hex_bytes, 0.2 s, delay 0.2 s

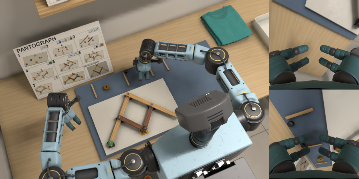R 18 1354 752, -13 99 -3, 13 -1 -99, 21, tips 19 -19 109, 19 19 109, -19 18 109, -19 -18 109. L -310 1284 471, 0 100 0, 73 1 -69, 24, tips 19 20 109, 19 -20 109, -19 -20 109, -19 20 109. Base. Camera 2242, -1 90 44, 100 1 0

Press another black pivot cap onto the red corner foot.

81572A85780C7E0857CED800800800800800800800800800800800800800800800800800800C7F800800800800800800800800800800800800800800800
